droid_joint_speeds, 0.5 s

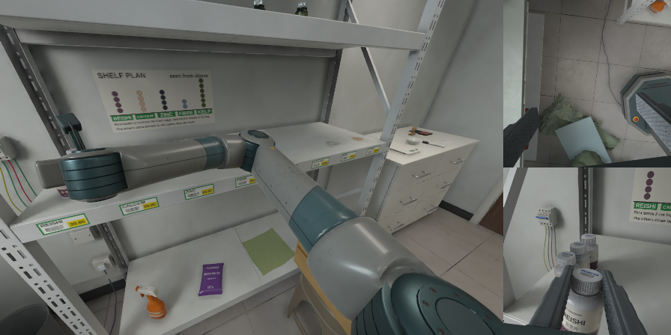R joints 95 22 -80 118 24 -92 -89, 716 2 902, 96 14 -24, 10 -98 -15, 37. L joints -18 146 18 48 138 -115 -11, 503 552 1104, 0 0 -100, 0 -100 0, 128. Torso joints 603. Base. Head -40 28. Camera 125 -57 1107, 68 -57 -46, -64 -77 0

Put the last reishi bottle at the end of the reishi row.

[-0.11, -0.19, -0.23, -0.33, -0.45, 0.28, -0.03, 0.79, 0.00, 0.00, 0.00, 0.01, 0.00, 0.00, 0.01, 0.00, 0.000, 0.000, 0.000, 0.000, 0.00, 0.00]
